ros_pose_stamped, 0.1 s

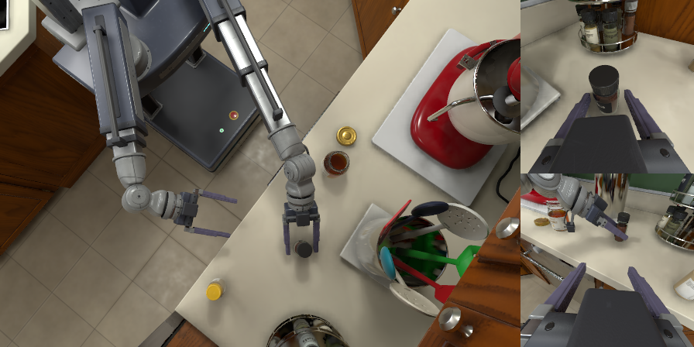R 565 -346 980, 80 40 -44, 44 -90 0, 80. L 772 -292 952, 56 -61 -56, -74 -67 0, 64. Camera 650 -319 1887, -10 13 -99, 80 60 0
right_pose: {position: {x: 0.5654, y: -0.3457, z: 0.9803}, orientation: {x: -0.827, y: -0.191, z: -0.515, w: 0.122}}
right_gripper: {position: 0.0800}
left_pose: {position: {x: 0.7717, y: -0.2924, z: 0.9519}, orientation: {x: 0.809, y: -0.356, z: 0.429, w: 0.189}}
left_gripper: {position: 0.0642}

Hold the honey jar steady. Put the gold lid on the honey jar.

right_pose: {position: {x: 0.5655, y: -0.3458, z: 0.9802}, orientation: {x: -0.827, y: -0.191, z: -0.515, w: 0.122}}
left_pose: {position: {x: 0.7717, y: -0.2924, z: 0.9518}, orientation: {x: 0.808, y: -0.356, z: 0.429, w: 0.189}}
